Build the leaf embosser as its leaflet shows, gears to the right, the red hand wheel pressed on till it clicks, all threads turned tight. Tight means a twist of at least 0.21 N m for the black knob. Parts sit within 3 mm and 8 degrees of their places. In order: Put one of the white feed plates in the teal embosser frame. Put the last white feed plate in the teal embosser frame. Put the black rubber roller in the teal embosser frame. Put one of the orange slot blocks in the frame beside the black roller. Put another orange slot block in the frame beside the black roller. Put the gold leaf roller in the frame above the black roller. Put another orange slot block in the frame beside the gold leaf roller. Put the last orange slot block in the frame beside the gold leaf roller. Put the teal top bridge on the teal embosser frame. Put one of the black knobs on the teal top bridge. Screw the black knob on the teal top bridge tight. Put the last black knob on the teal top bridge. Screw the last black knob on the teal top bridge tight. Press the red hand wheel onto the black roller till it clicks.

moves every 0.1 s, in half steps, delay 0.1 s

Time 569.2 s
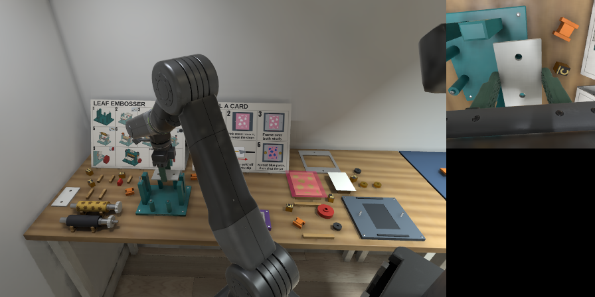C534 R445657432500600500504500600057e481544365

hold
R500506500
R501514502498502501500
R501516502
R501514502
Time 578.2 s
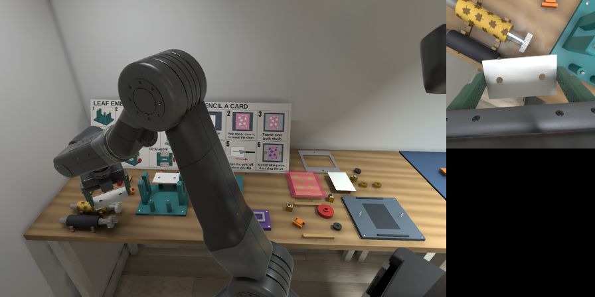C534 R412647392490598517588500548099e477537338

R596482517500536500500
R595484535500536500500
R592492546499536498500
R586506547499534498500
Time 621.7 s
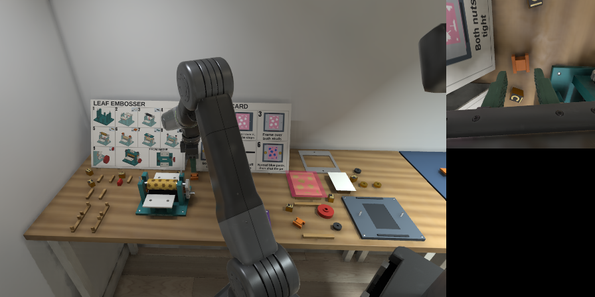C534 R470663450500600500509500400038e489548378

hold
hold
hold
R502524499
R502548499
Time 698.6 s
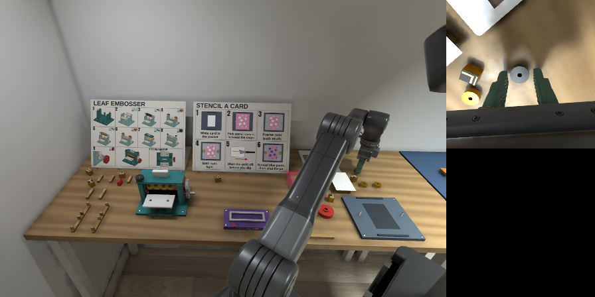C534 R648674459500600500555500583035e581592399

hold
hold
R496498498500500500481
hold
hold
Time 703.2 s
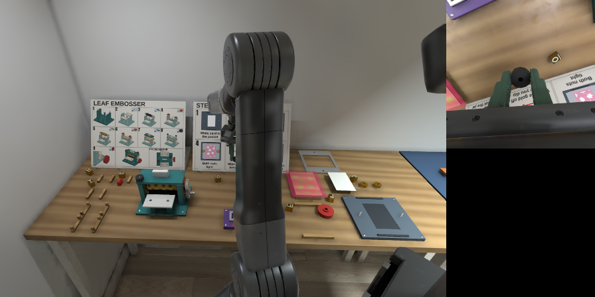C534 R507639431500600500403500525026e510531352

R399486478501464502500
R401486477501464502500
R402486479499464503500
R400488480498464501500
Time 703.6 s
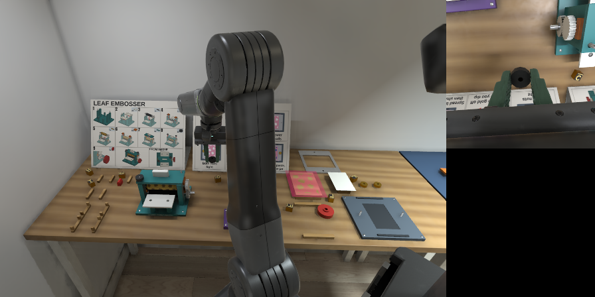C534 R485636426501600500400501497026e505531348

R405496482500464500500
R415506483501466502500
R441518486499472503500
R465526493498482501500
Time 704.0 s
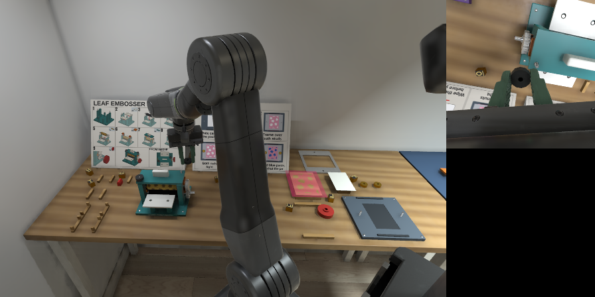C534 R465636423500600500405500470026e498533349

R486520496500492500500
R496506498
R501498497501500502500
hold
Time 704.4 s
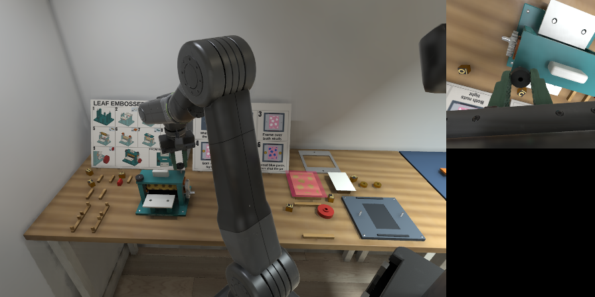C534 R462639422500600500406500465026e496533350

R502500499
R502508499500498500500
R502518499
R502520499
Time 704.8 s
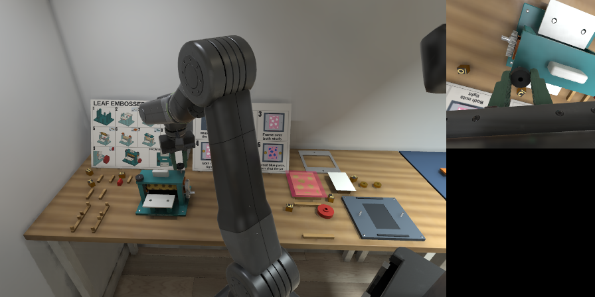C534 R462640422500600500407500464026e496533351

R502518499
R499516498
hold
hold
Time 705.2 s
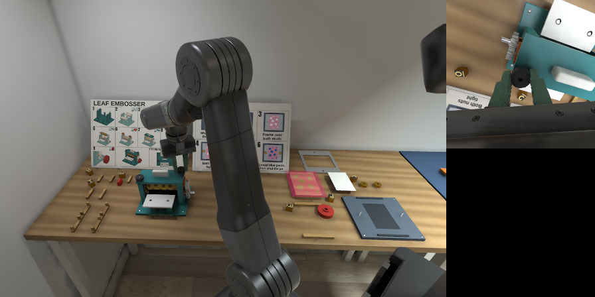C534 R462644422500600500407500464025e495534352

R499498498500546500500
R499498498500592500500
R499498498501606502500
R497498499500608500500
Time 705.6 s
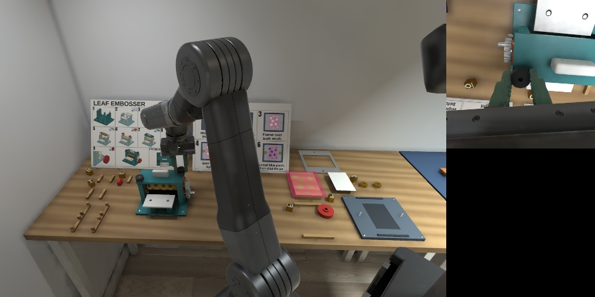C534 R462644422500600500400500507025e495534352

R497498499500610500500
R497498499500610500500
R497498499500608500500
R497498499500608500500
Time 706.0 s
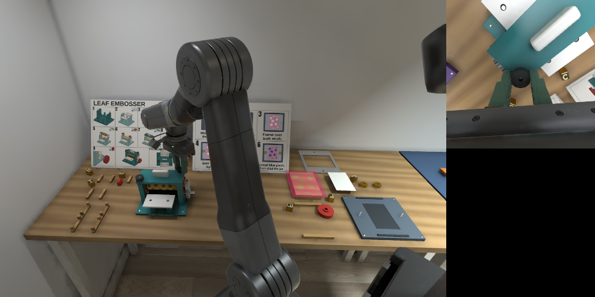C534 R462644422500600500430500571025e495534353

R497498499500610500500
R497498499500610500500
R497498499500608500500
R497498499500608500500
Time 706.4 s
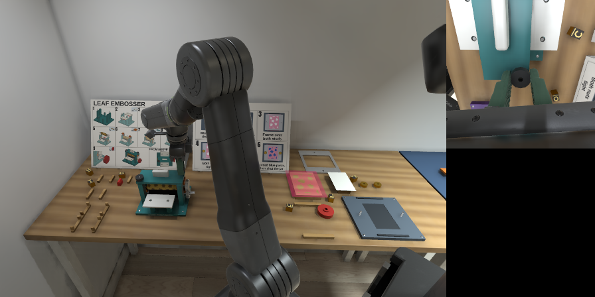C534 R462644422500600500515500599025e495534352

R497498499500610500500
R497498499500610500500
R497498499500610500500
R497498499500610500500
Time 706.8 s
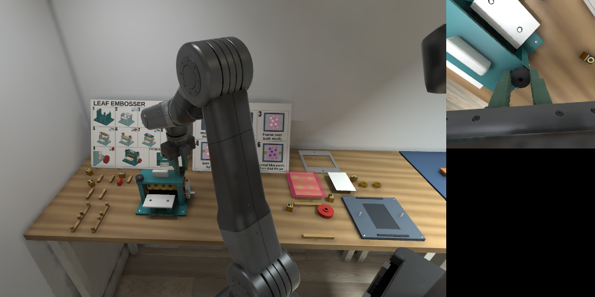C534 R462644422500600500577500564025e495534352

R497498499500608500500
R498498501500608500500
R498498501500610500500
R498496501500610500500
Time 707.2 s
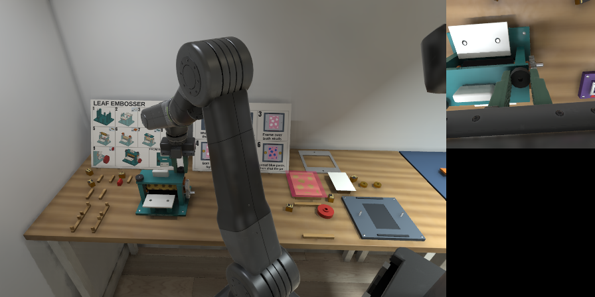C534 R462644422500600500597500477025e495534352

R498496501500608500500
R500496500500608500500
R500496500500610500500
R500496500500610500500
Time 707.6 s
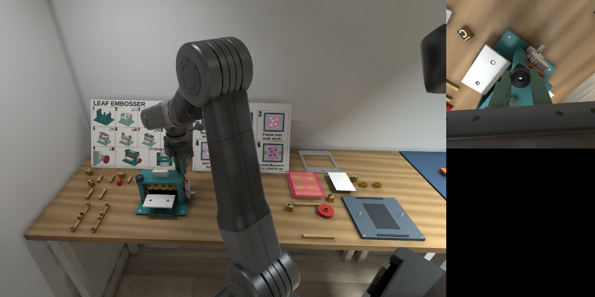C534 R462644422500600500558500418025e495534352

R499496498500608500500
R499496498500606500500
R499496498500608500500
R499496498500600500500
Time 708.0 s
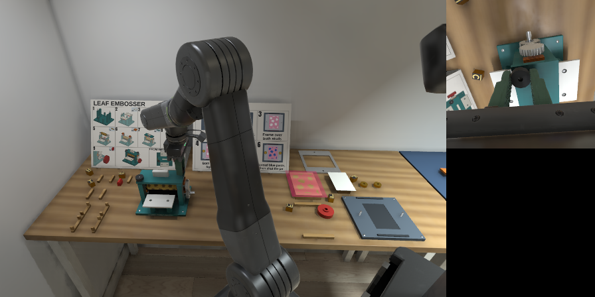C534 R462644422500600500479500402025e495534352

R499496498500562500500
hold
hold
R499496498500500500500
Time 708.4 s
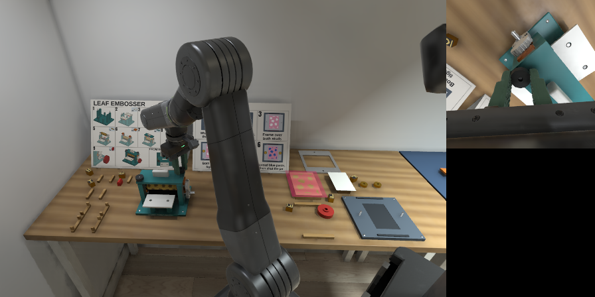C534 R462644422500600500435500424025e495534352

hold
R499496498500498500510
R499496498500498500509
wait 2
R501498497500492500500
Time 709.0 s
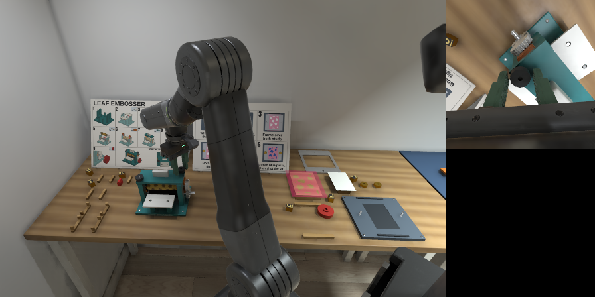C534 R462644422500600500435500424034e495534352

R501500497500458500500
R502498499500420500500
R502498499500404500500
R502498499500402500500
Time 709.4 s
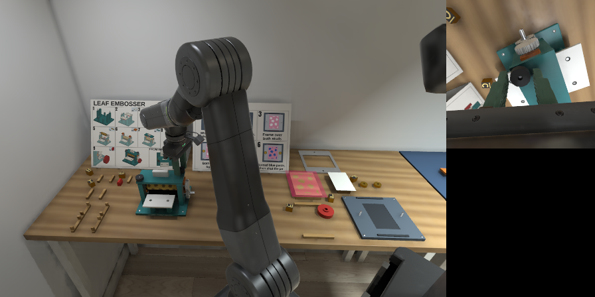C534 R462644422500600500481500402034e495534352

R501500497500400500500
R501500497500400500500
R501498497500402500500
R502498499500402500500
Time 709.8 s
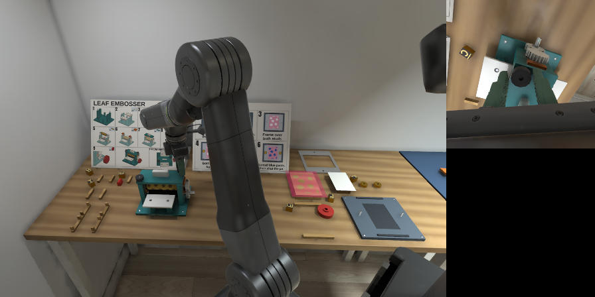C534 R462644422500600500546500411034e495534352

R502498499500400500500
R502498499500400500500
R501498497500402500500
R501500497500402500500
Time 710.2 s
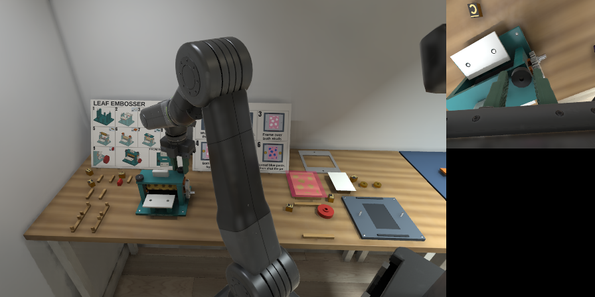C534 R462644422500600500597500476034e495534352

R501500497500400500500
R502498499500400500500
R502498499500402500500
R502498499500402500500
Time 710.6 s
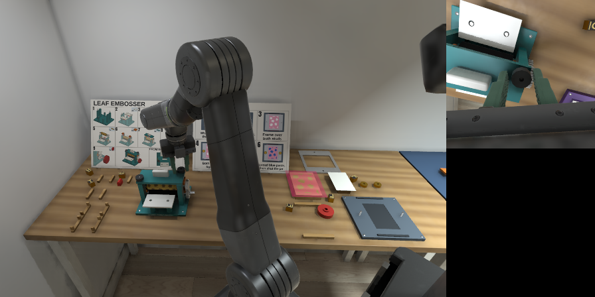C534 R462644422500600500587500550034e495534352

R501498497500400500500
R499498498500400500500
R502500499500402500500
R502500499500402500500
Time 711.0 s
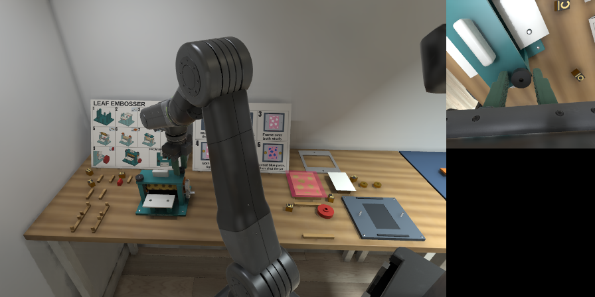C534 R462644422500600500537500593034e495534352

R501498497500402500500
R501498497500408500500
R502498499500442500500
hold
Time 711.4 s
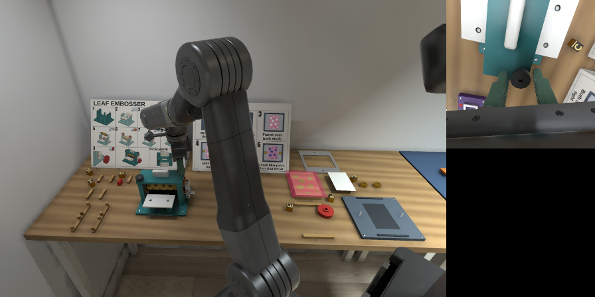C534 R462644422500600500469500595034e495534352

hold
R501500497500500500481
hold
hold
hold
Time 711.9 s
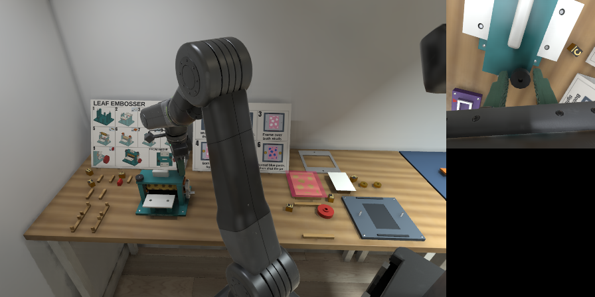C534 R462644422500600500466500594031e495534352

R500498500500508500500
R500498500502542499500
R500498500503580501500
R500498500501596502500
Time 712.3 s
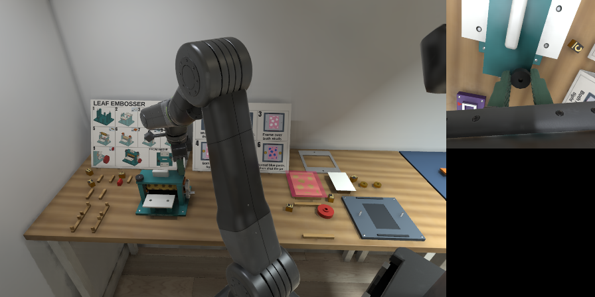C534 R462644422500600500479500598027e495534352

R502498499500598500500
R501498497500600500500
R501498497500600500500
R501498497500600500500
